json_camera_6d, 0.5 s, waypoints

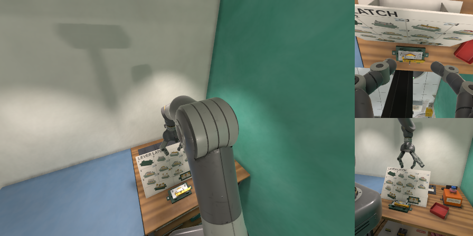R -27 208 761, 3 86 51, 90 -24 36, 59, tips 0 -42 176, 30 125 157, 0 40 178, -30 125 157. Base. Camera 906, 0 -83 -56
{"arm": {"position": [-0.027, 0.208, 0.761], "rotation": [-0.435, -0.449, 0.780, 0.900, -0.245, 0.361], "gripper": 0.059, "thumb": [0.000, -0.042, 0.176], "index": [0.030, 0.125, 0.157], "middle": [0.000, 0.040, 0.178], "ring": [-0.030, 0.125, 0.157]}, "base": [0.000, 0.000, 0.000]}

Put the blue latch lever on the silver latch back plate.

{"arm": {"position": [-0.077, 0.144, 0.874], "rotation": [-0.412, -0.424, 0.807, 0.910, -0.237, 0.340], "gripper": 0.059, "thumb": [0.000, -0.042, 0.176], "index": [0.030, 0.125, 0.156], "middle": [0.000, 0.040, 0.178], "ring": [-0.030, 0.125, 0.157]}, "base": [0.000, 0.000, 0.000]}
